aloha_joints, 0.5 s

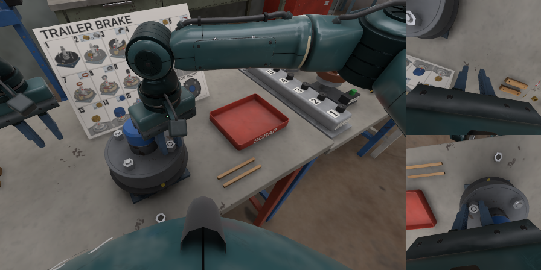R joints 97 4 -93 94 96 -87 -127, 378 71 116, 1 0 -100, -61 79 0, 25. L joints 108 74 -104 116 -84 91 -100, 390 338 126, 0 -1 -100, -63 78 0, 25. Torso joints 366. Base. Camera 108 0 451, 66 0 -75, 0 -100 0
[1.880, 1.289, -1.811, 2.018, -1.464, 1.583, -1.739, 0.23, 1.692, 0.066, -1.622, 1.649, 1.681, -1.516, -2.218, 0.23, 0.366, 0.000, 0.000, 0.000]

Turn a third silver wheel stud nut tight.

[1.880, 1.289, -1.811, 2.018, -1.464, 1.584, -1.739, 0.23, 1.692, 0.065, -1.623, 1.649, 1.681, -1.515, -2.043, 0.13, 0.366, 0.000, 0.000, 0.000]
